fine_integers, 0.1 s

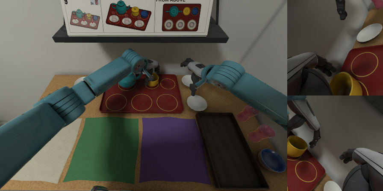R 573 -203 113, 25 5 -97, 95 17 26, 96, tips 15 -31 112, 21 124 112, 5 125 113. L 650 -45 59, 12 -8 -99, -81 57 -14, 88, tips 15 5 125, 21 -98 126, 4 -98 125. Base. Head 0 52. Camera 153 0 531, 61 0 -79, 0 -100 0
57267,-20324,11317,19065,22688,3002,9600,1537,-3109,11152,2116,12367,11216,450,12468,11328,64959,-4549,5915,-14125,27201,-1947,8760,1489,454,12454,2124,-9798,12557,383,-9815,12528,0,0,0,13,9086

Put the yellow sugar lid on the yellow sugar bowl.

57264,-20324,11316,19065,22684,2995,9600,1530,-3107,11149,2115,12440,11166,452,12475,11322,63552,-4371,7466,-14118,26750,-3049,8219,1488,154,12504,2124,-9548,12607,383,-9615,12528,-8,-1,0,16,9082
